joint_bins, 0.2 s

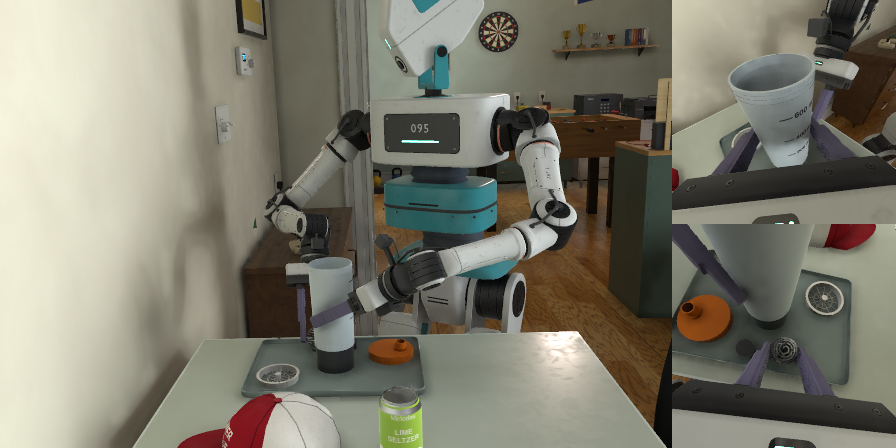R joints 32 36 -55 109 -145 69 23, 485 -97 35, 42 28 -86, 56 -83 0, 49. L joints 54 25 -64 65 -63 60 -79, 534 -19 121, -4 -87 -49, -100 5 0, 85. Torso joints 377. Base. Camera 1534 699 603, -80 -55 -23, -56 83 -5

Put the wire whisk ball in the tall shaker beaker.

128 129 129 130 129 128 127 87 129 130 127 132 127 127 131 142 128 128 128 128
